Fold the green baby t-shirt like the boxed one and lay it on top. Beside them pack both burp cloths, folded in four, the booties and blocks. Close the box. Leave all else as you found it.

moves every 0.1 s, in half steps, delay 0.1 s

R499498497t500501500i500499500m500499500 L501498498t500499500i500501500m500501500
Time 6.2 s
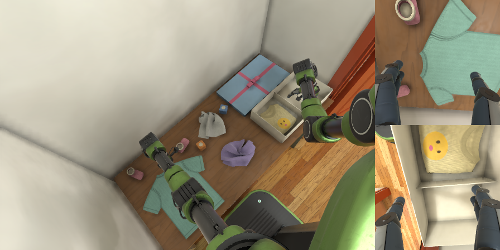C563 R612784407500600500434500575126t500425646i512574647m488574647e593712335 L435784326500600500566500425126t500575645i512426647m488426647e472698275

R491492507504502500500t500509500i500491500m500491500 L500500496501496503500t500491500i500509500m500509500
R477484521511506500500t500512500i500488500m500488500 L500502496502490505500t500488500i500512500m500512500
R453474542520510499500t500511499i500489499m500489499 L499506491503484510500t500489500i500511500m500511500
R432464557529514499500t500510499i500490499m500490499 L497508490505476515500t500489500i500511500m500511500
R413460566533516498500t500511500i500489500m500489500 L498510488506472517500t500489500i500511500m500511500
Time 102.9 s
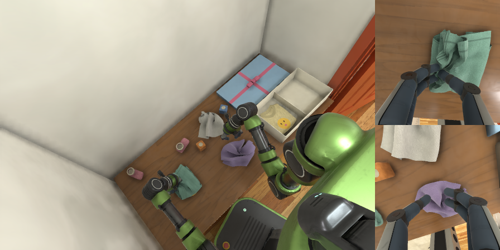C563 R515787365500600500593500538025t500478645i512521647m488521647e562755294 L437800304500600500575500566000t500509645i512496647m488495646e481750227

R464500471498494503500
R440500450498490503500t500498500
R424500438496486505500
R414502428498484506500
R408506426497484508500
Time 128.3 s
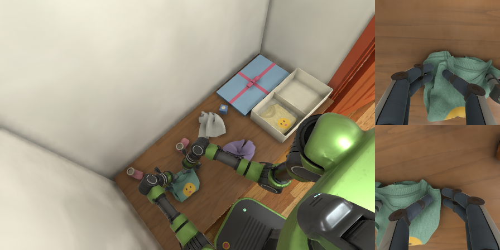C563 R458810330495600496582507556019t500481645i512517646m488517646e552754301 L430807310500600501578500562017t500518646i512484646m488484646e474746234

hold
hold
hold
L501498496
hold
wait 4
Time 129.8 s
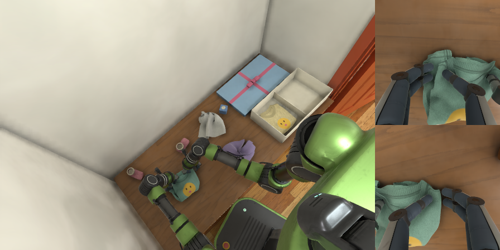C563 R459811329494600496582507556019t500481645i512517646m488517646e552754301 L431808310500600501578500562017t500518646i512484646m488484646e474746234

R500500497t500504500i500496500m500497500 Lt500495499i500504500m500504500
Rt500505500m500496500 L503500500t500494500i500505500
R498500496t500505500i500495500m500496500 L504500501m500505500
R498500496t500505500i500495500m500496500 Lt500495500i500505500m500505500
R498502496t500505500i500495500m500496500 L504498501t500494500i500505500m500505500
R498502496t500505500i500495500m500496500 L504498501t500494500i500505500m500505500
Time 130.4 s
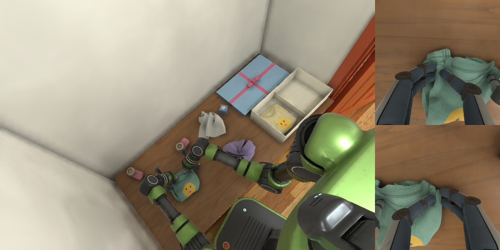C563 R458811329494600496582507556008t500486646i512511647m488513646e552754301 L431809310500600501578500562005t500512646i512490647m488489647e474746234

Rt500506500i500495500m500495500 Lt500494500i500505500m500505500
Rt500506500i500495500m500495500 Lt500493499i500506500m500506500
Rt500501500i500494500m500495500 Lt500497499i500506500m500507500
Rt500500499i500494499m500494500 Li500507499m500508499
Ri500493499m500494500 Lt500490496i500507497m500507497
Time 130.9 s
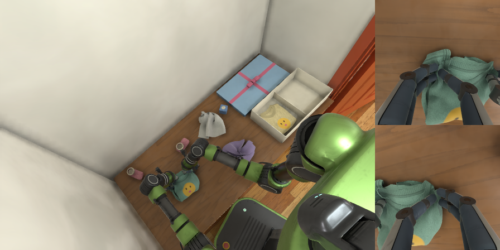C563 R457810329494600496582507556001t500489647i512506648m488508647e552754301 L431808310500600501578500562000t500509647i512494648m488493649e475746234

Rm500493499 Lt500480491i500513493m500513493
Rt500507497i500494497m500495497 Lt500472485i500519489m500519489
Rt500517493i500488494m500489494 Lt500472484i500521489m500520489
Rt500524488i500482490m500483491
Rt500525486i500481489m500482490
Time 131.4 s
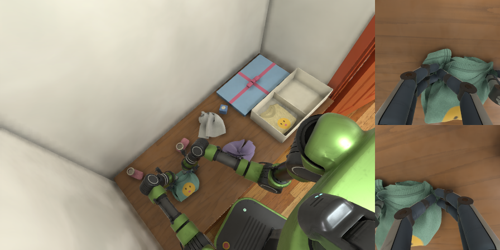C563 R458811329494600496582507556000t500490646i512503647m488504647e552754301 L431808310500600501578500562000t500506646i512494648m488496647e474746234

Rt500524487
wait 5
R501494498 L501494498
R501484498501498498500 L501486498500498500500
R500472497502496497500 L501476496500496500500
R498464499505494496500 L501470496
R497458498505492496500 L500466493500496500500
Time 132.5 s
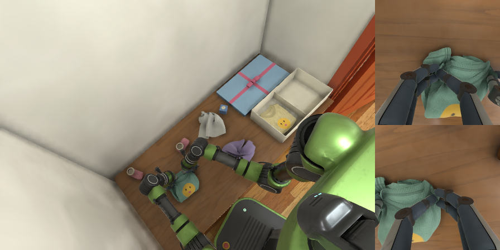C563 R457808328495600496582506557000t500491645i512503647m488503646e552754301 L431806310500600501577500563000t500506646i512494648m488496647e475746233

R497456498504492495500 L502464494500496500500
R497458498504492495500 L502466494500496500500
R498464499504494495500 L501468496500496500500
R498470499504494495500 L501474496
R498476499 L500480497500496500500
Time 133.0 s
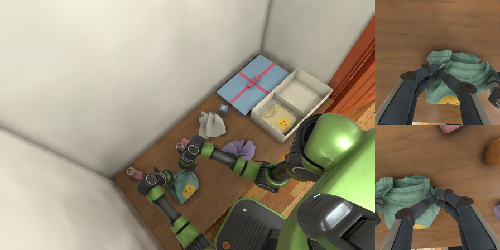C563 R457800328499600499579501562000t500491645i512503647m488503646e549754302 L431799309500600501576500565000t500506646i512494648m488496647e476747232

hold
L501494498
hold
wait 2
L500498497t500478487i500517490m500515491
R501498498 Lt500493494i500505495m500503496
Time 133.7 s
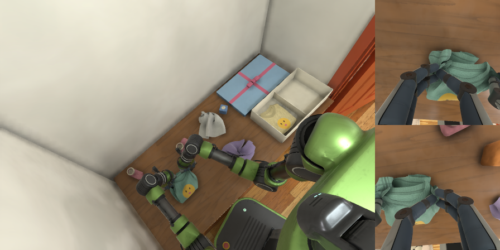C563 R456797328500600500578500563000t500491645i512503647m488503646e548754302 L431797309500600501575500567000t500506646i512494648m488496647e476747232

L498498496t500509498i500491498m500489499
Lt500515500i500486500m500487500
L500498497t500517501i500485501m500484501
L500496497t500510501i500491501m500491501
Lt500503501i500497500
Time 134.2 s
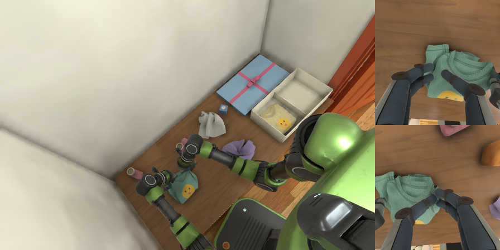C563 R456797328500600500578500563000t500491645i512503647m488503646e548754302 L431797308500600501575500567018t500519645i512483646m488484646e476747232

L498496496
L500498497t500499500
hold
hold
hold
R504488495498498503500 L495490496500492500500t500505500i500496500m500495500
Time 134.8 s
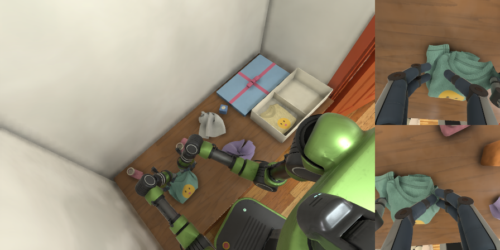C563 R456797328500600500578500563000t500491645i512503647m488503646e548754302 L431797308500600501575500567024t500521645i512480647m488480646e475747232

R504476491496498505500 L486480495500484500500i500495500
R506464485493498510500 L476466495500472500500i500496500
R507456480492498511500 L472458494500464500500
R507454478492498511500 L471454496497460500500
R507456478491496508500 L475454496494460498500
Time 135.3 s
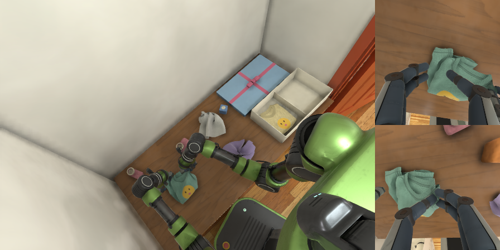C563 R457791326494600496577507564000t500491645i512503647m488503646e549754302 L426791307500600500562500578034t500526645i512475647m488475646e475747231

R508460479492496507500 L478456499489460494500
R509462482494496505500 L480456500486460492500
R509464482495498506500m500484491 L482458501484460491500
R508466483496498505500 L484460501484462491500
R509470484496496505500 L489462502486464492500
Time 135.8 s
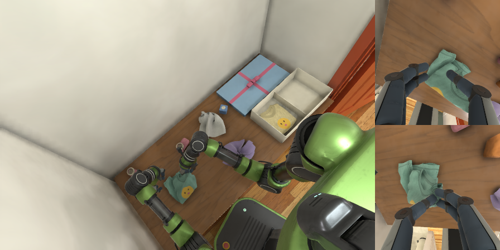C563 R458783322489599491575514565000t500491645i512503647m488503646e551754301 L422782307506600492537505593034t500526645i512475647m488475646e471745234

R508474486495496504500 L493466500486468492500
R507482488 L494474501489474494500
R504488491 L497480500491480496500
R504492495499500502500 L500488500494488498500
R502496497
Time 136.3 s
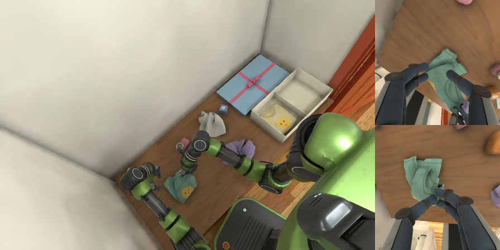C563 R459779319488599488573517566000t500491645i512503647m488503646e552754300 L420776307513598485517512598034t500526645i512475647m488475646e468742238

L501498498
hold
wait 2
R505508506501500498500 L506506502503496502500t500495500i500505500m500504500
R508516513502502497500 L511516506505490506500
R510530523505502496500 L516526509507486510500t500495500i500505500m500504500
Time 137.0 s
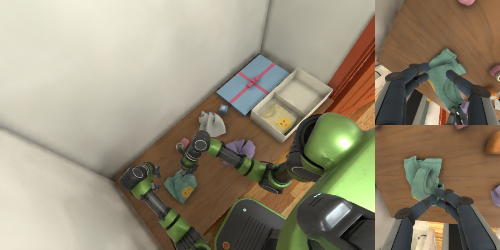C563 R460779320488599488573517566000t500491645i512503647m488503646e553754300 L420777308513598486515512598030t500524645i512477647m488477646e468742238

R513538530506504495500 L519532512510482513500t500496500i500504500m500504500
R513544532508506493500 L522536514512482514500t500494498i500504499m500504499
R512546534507506490500 L522534514512482514500t500499500i500502500m500502500
R509546534506506492500 L522532514509486512500t500495499i500504499m500503499
R508546536508506493500 L520530513508488509500t500502501i500500501m500500501
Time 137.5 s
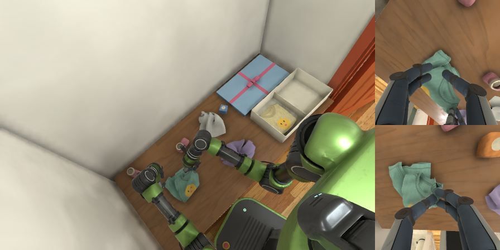C563 R462788326492599493576510564000t500491645i512503647m488503646e554755300 L424784311505600494501506600019t500518645i512482646m488482646e475746233

R508544533506506495500 L520528510508490509500t500502501
R506540529506506495500 L518522506508492506500
R503532522504506495500 L516516505506494505500i500499500
R502524517504504495500 L512510504505496504500
R503514510
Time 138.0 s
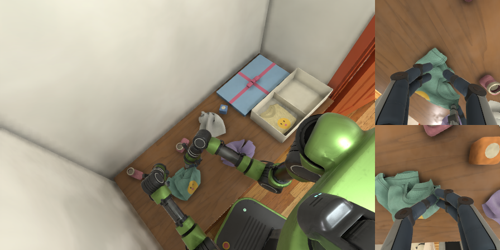C563 R463797333496600497579505561000t500491645i512503647m488503646e553754301 L428789313501600499495501600020t500519646i512482647m488481647e480749229

R502506504
L501500498
hold
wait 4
L510508503499498502500t500501500i500499500m500499500
L521518506497494500500
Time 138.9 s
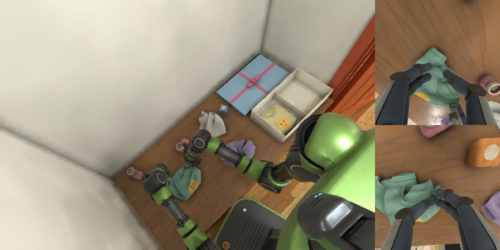C563 R464798334497600498580503560000t500491645i512503647m488503646e552754301 L428790313500600500494500600020t500519646i512482647m488481647e481749229

L531534508493490500500t500501500
L536544512490488500500
L536554512488486499500
L533558512490488500500
L527556508493492500500
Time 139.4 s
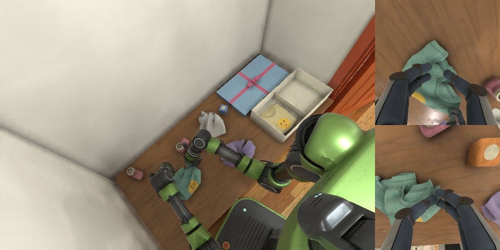C563 R464798334497600498580503560000t500491645i512503647m488503646e552754301 L434797315500600495487505599022t500520646i512481647m488481647e484750229

L521552506
L513544502
L510534500
L506520499
hold
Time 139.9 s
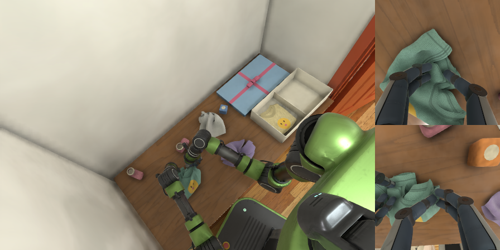C563 R464798334497600498580503560000t500491645i512503647m488503646e552754301 L438808317501600491484509598022t500520646i512481647m488481647e485750230

hold
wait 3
Lt500495500i500506500m500505500
hold
Lt500495500i500506500m500506500
Lt500494500i500506500m500506500
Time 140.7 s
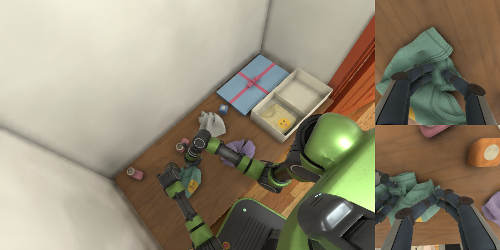C563 R464798334497600498580503560000t500491645i512503647m488503646e552754301 L438809317501600491484509598016t500517646i512485647m488483647e485750230

Lt500494500i500506500m500506500
Lt500494500i500506500m500506500
Lt500494499i500506499m500507499
Lt500493499i500507499m500508499
Li500506500m500508499
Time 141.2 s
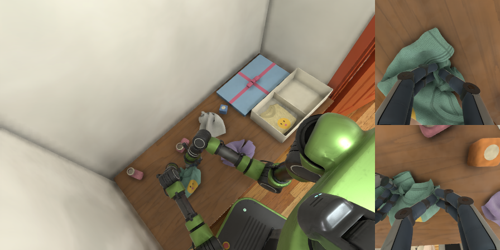C563 R464798334497600498580503560000t500491645i512503647m488503646e552754301 L438809317501600491484509598003t500510646i512492647m488489648e485750230

Li500506500m500508499
Lt500494497i500505498m500506497
Lt500484492i500512494m500513494
Lt500476487i500518490m500519490
Lt500474485i500520489m500520490
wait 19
L499492494503500500500
L499484492504502501500
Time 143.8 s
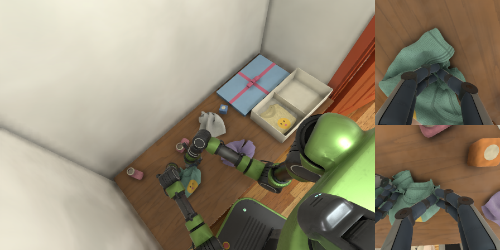C563 R464798334497600498580503560000t500491645i512503647m488503646e552754301 L438809317501600491484509598000t500508646i512496647m488494647e485750230

L495476486506506502500
L493470482507508500500
L493466480507510500500
L494462478507512500500
L494466478507514500500
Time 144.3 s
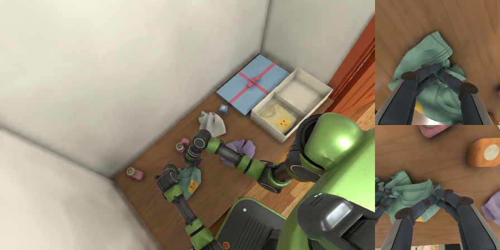C563 R464798334497600498580503560000t500491645i512503647m488503646e552754301 L437804314500600496488504599000t500507646i512496647m488494647e486751227

L494470478507514500500
L495476484504510501500
L495480486503508500500
hold
hold
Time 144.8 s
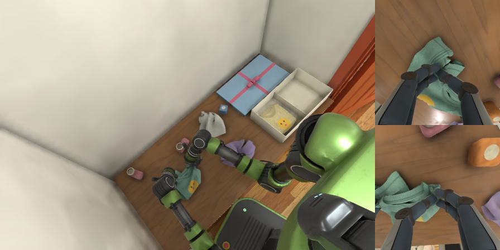C563 R464798334497600498580503560000t500491645i512503647m488503646e552754301 L435798311500600500496500600000t500507646i512496647m488494647e487752223

hold
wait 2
L503506502
L504514505t500482490i500512493m500512493
L506518509t500502497i500495498m500495498
L506516509t500518500i500484499m500483500
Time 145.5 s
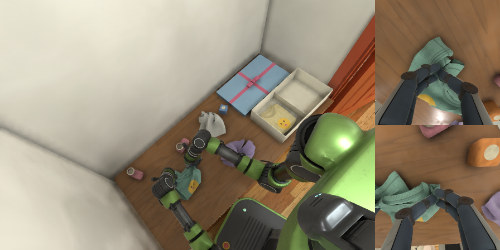C563 R464798334497600498580503560000t500491645i512503647m488503646e552754301 L436799311500600500497500600000t500507646i512495647m488494647e487752223

L504510508t500523501i500481500m500480501
R501498498 L503502502t500520501i500480501m500481501
R501494496 L500488500502504501500t500508500i500488501m500490500
R499490492499498502500 L493472500502508501500i500494500
R497480488498496503500 L486456499500514500500m500499500
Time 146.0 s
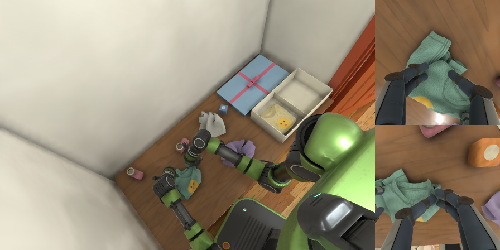C563 R464798334497600498580503560000t500491645i512503647m488503646e552754301 L436801312500600500498500600039t500530646i512474647m488473647e486752224

R494470481496496505500 L477446500497520498500
R494458475495494506500 L468444503493526492500
R493450470495494506500 L460448503491530488500
R492444467495492506500 L455454504488532486500
R492440464494492508500 L455462504486534485500
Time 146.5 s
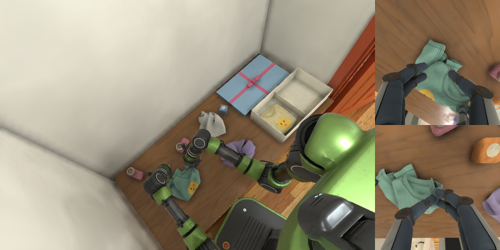C563 R462792330494600495577508563000t500491645i512503647m488503646e552754301 L431791313503600497513502599040t500529646i512472646m488472647e480749230

R493436462494492508500 L459470504486534485500
R495436464492494507500 L465480506488532483500
R495436466494496505500 L473488510489532482500
R497436468 L477494510488530479500
R499438472498500503500 L481496508490528480500
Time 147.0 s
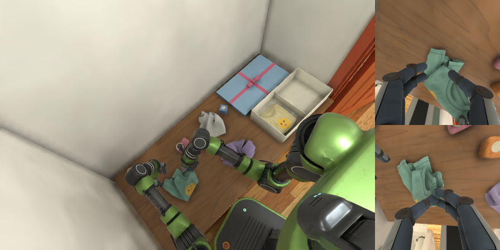C563 R460778323489599491574514566000t500491645i512503647m488503646e551754301 L422785314513598486537508592040t500529646i512472646m488472647e466739242

R501442476498500503500 L485498506489526482500
R502452481 L491498506491520486500
R502464484 L496498505494516488500
R503478490497500500500 L499498502
hold
